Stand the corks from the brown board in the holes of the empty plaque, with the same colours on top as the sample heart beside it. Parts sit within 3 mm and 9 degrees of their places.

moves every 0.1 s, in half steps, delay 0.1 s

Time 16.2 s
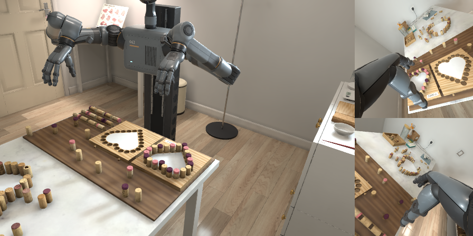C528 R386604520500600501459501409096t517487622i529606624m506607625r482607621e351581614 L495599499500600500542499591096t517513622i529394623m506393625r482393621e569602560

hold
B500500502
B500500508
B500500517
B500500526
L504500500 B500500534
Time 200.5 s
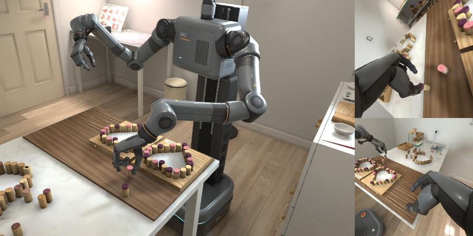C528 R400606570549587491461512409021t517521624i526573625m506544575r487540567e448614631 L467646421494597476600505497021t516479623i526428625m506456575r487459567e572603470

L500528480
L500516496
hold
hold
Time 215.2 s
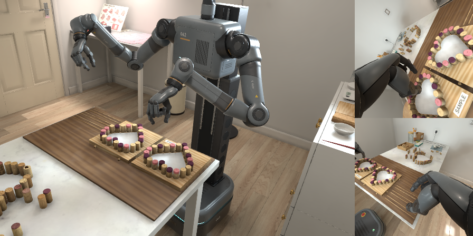C528 R400606570549587491461512409021t517521624i526573625m506544575r487540567e448614631 L491626480508597475588505548021t516480623i526428625m506456575r487460567e587622492

hold
hold
hold
hold
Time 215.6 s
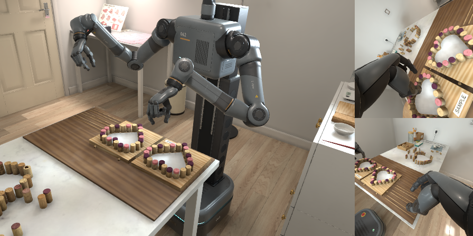C528 R400606570549587491461512409021t517521624i526573625m506544575r487540567e448614631 L491626480508597475588505548021t516480623i526428625m506456575r487460567e587622492

hold
hold
hold
hold
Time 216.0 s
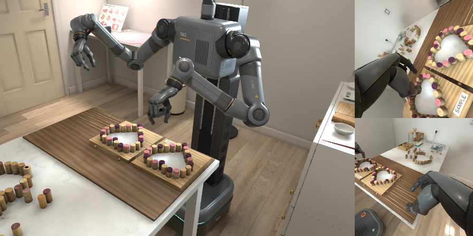C528 R400606570549587491461512409021t517521624i526573625m506544575r487540567e448614631 L491626480508597475588505548021t516480623i526428625m506456575r487460567e587622492

done
